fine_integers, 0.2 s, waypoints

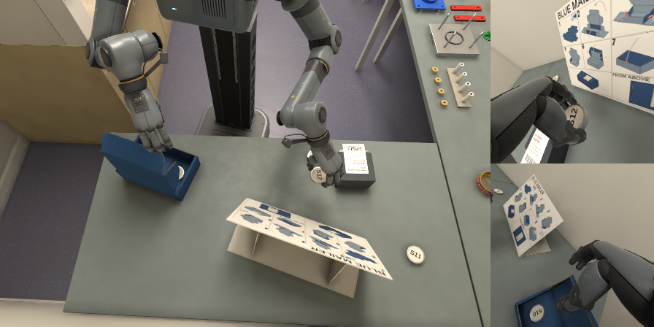R 489 3 323, -2 6 -100, 86 51 1, 68, tips 17 5 124, 27 89 125, 6 89 125, -16 89 121. L 424 455 144, 2 0 -100, -56 -83 -1, 49, tips 17 -12 123, 26 -77 125, 6 -78 125, -15 -71 121. Base. Camera 826 331 1020, -40 -12 -91, -26 97 -1
48904,324,32275,-15264,-26918,-627,6800,1678,454,12379,2742,8906,12472,560,8903,12497,-1638,8922,12113,42391,45519,14373,-29931,9267,-352,4864,1746,-1234,12344,2626,-7680,12475,560,-7815,12455,-1470,-7062,12062,0,0,0

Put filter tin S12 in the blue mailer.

55796,-2580,30907,-17284,-26640,-255,7245,1675,161,12380,2748,9171,12474,560,9024,12498,-1642,9167,12114,42764,35484,14514,-29520,10300,-565,3518,1749,-2635,12243,2527,-6885,12365,560,-7260,12342,-1492,-7102,12057,5,0,10
